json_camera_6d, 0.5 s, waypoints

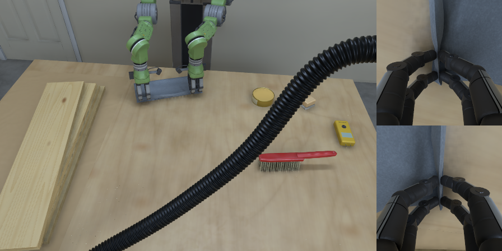R -206 -134 1374, 0 77 64, 24 62 -74, 0, tips 18 -6 148, 18 9 148, -18 8 148, -18 -7 148. L 32 -175 1417, 0 69 72, -24 -70 68, 0, tips 18 4 147, 18 -11 147, -18 -8 147, -18 7 148. Camera 1784, 0 -69 -72
{"right": {"position": [-0.206, -0.134, 1.374], "rotation": [0.970, -0.157, 0.185, 0.243, 0.622, -0.744], "gripper": 0.000, "thumb": [0.018, -0.006, 0.148], "index": [0.018, 0.009, 0.148], "middle": [-0.018, 0.008, 0.148], "ring": [-0.018, -0.007, 0.148]}, "left": {"position": [0.032, -0.175, 1.417], "rotation": [-0.972, 0.169, -0.165, -0.236, -0.699, 0.675], "gripper": 0.000, "thumb": [0.018, 0.004, 0.147], "index": [0.018, -0.011, 0.147], "middle": [-0.018, -0.008, 0.147], "ring": [-0.018, 0.007, 0.148]}}

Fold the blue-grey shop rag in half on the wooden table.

{"right": {"position": [-0.206, -0.134, 1.374], "rotation": [0.970, -0.157, 0.185, 0.242, 0.622, -0.744], "gripper": 0.026, "thumb": [0.018, -0.024, 0.146], "index": [0.018, 0.024, 0.147], "middle": [-0.018, 0.024, 0.146], "ring": [-0.018, -0.024, 0.147]}, "left": {"position": [0.032, -0.175, 1.417], "rotation": [-0.972, 0.169, -0.164, -0.235, -0.700, 0.674], "gripper": 0.026, "thumb": [0.018, 0.024, 0.147], "index": [0.018, -0.023, 0.146], "middle": [-0.018, -0.023, 0.147], "ring": [-0.018, 0.024, 0.146]}}
